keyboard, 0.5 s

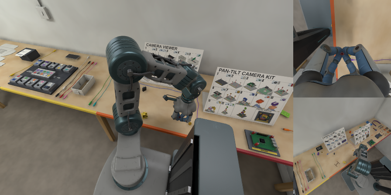R 183 600 358, 0 100 0, 87 1 49, 7, tips 0 -13 157, 13 0 157, 0 13 157, -13 0 157. Base. Head -74 50. Camera 720, 0 77 64, 100 0 0

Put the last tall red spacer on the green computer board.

> x7 B -136 0 -0.1
